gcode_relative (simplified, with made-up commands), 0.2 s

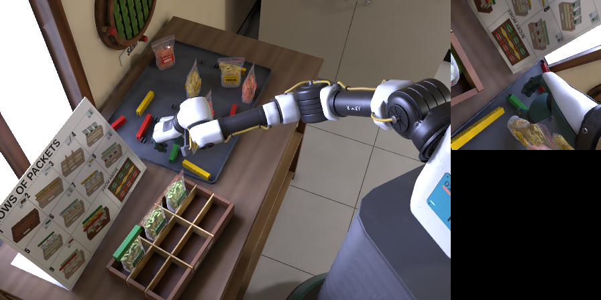R 379 -643 868, -19 -12 -98, 84 -53 -10, 33, tips 15 23 124, 24 70 125, 6 70 125, -10 40 66, -21 39 59. Base. Camera 623 180 2044, -27 -51 -82, -89 45 0

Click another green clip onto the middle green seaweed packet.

G91 G1 X-0.3 Y-0.7 Z-4.0
